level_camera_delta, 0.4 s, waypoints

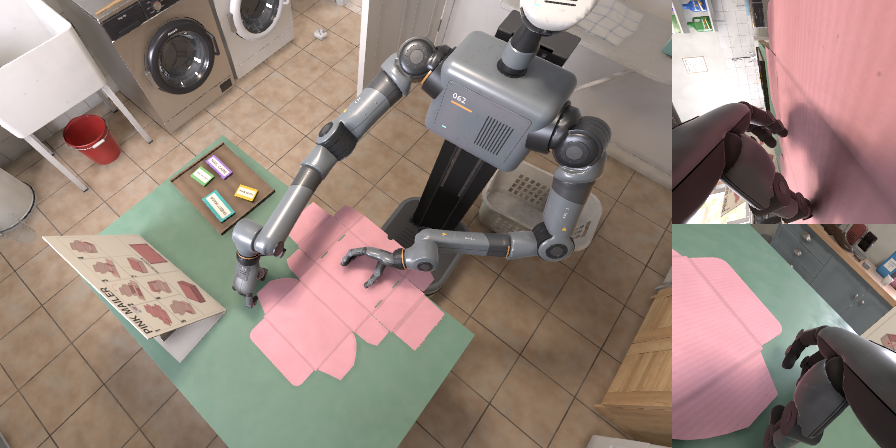R -244 1079 290, 10 99 5, -40 8 -91, 28, tips 17 16 108, 27 77 108, 6 44 75, -13 40 67. L 61 1104 347, -66 56 -51, 65 9 -75, 79, tips 18 -1 124, 28 -98 124, 6 -95 125, -17 -96 121. Base. Camera 1124, -1 91 42, 100 1 0

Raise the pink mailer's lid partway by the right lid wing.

R489509504503505502501t500500500i500500500m500500500r500500499 L511469511501500500499t503502500i500504500m500500500r500499500 B500500500
